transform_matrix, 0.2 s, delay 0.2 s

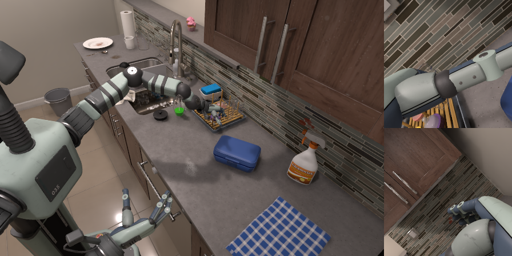R 487 -97 420, -14 98 15, 99 14 0, 81, tips 13 -10 103, 18 89 104, 3 90 105, -11 90 102. L 582 560 138, 26 6 -96, -60 -77 -21, 79, tips 97 5 49, 18 -91 104, 3 -83 104, -10 -74 99. Camera 656 -388 899, -16 74 -65, 98 22 1
right matrix: 0.016 0.990 -0.137 0.487 -0.153 0.138 0.979 -0.097 0.988 0.005 0.154 0.420; gripper: 0.081; thumb: 0.013 -0.010 0.103; index: 0.018 0.089 0.104; middle: 0.003 0.090 0.105; ring: -0.011 0.090 0.102
left matrix: 0.756 -0.603 0.256 0.582 -0.636 -0.769 0.064 0.560 0.158 -0.211 -0.965 0.138; gripper: 0.079; thumb: 0.097 0.005 0.049; index: 0.018 -0.091 0.104; middle: 0.003 -0.083 0.104; ring: -0.010 -0.074 0.099

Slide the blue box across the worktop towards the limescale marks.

right matrix: 0.015 0.990 -0.137 0.487 -0.154 0.138 0.978 -0.097 0.988 0.007 0.154 0.420
left matrix: 0.790 -0.517 0.330 0.663 -0.543 -0.839 -0.014 0.518 0.284 -0.168 -0.944 0.122; gripper: 0.075; thumb: 0.103 -0.003 0.029; index: 0.018 -0.093 0.103; middle: 0.004 -0.088 0.105; ring: -0.010 -0.083 0.102
